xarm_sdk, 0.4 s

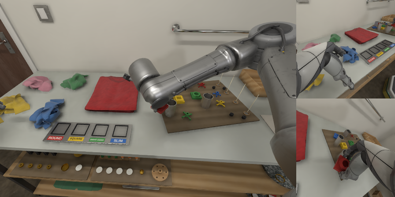R 552 -185 131, 0 -3 -100, 57 -82 2, 51, tips 13 16 134, 26 83 135, 7 83 135, -11 46 60. L 640 490 146, -26 -42 -87, -85 53 0, 104, tips 9 10 133, 25 -112 135, 7 -113 135, -11 -113 131. Base. Head -15 40. Camera 138 -20 537, 74 -20 -64, -26 -97 0
right.set_servo_cartesian([552.4, -184.5, 131.4, 178.7, 0.7, 34.6])
right.set_gripper_position(420)
right.move_thumb(12.9, 15.7, 133.8)
right.move_index(26.1, 83.0, 135.1)
right.move_middle(6.7, 83.1, 135.4)
right.move_ring(-11.2, 46.3, 60.1)
left.set_servo_cartesian([640.0, 490.2, 146.4, -179.8, -30.0, -122.2])
left.set_gripper_position(850)
left.move_thumb(8.8, 9.9, 133.1)
left.move_index(24.9, -112.5, 134.8)
left.move_middle(6.5, -112.6, 135.3)
left.move_ring(-11.4, -113.2, 131.3)
base.move(0.0, 0.0, 0.0)
head.move(-14.9, 39.8)

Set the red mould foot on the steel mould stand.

right.set_servo_cartesian([571.4, -82.2, 126.2, 178.9, 0.1, 44.3])
right.set_gripper_position(301)
right.move_thumb(13.8, 30.3, 131.8)
right.move_index(25.0, 75.9, 134.1)
right.move_middle(6.4, 75.3, 133.9)
right.move_ring(-11.1, 45.5, 60.7)
left.set_servo_cartesian([639.9, 490.5, 146.4, -179.8, -30.0, -122.2])
base.move(-0.1, -0.1, 0.0)
